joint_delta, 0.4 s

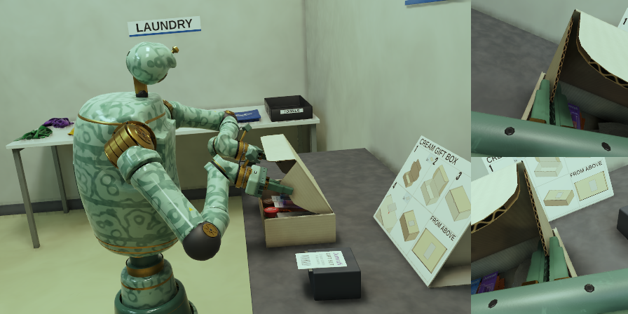R joints 46 35 -65 137 24 -122 118, 483 -153 171, 94 -11 -33, -15 -99 -9, 3. L joints 78 40 -98 137 44 -131 151, 483 152 174, 94 11 -33, 15 -98 10, 3. Torso joints 334. Base. Camera 347 -1405 638, -1 96 -27, 100 -1 -8

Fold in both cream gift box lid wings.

R493515444490403529534501 L455497477487410488513501 B500500500
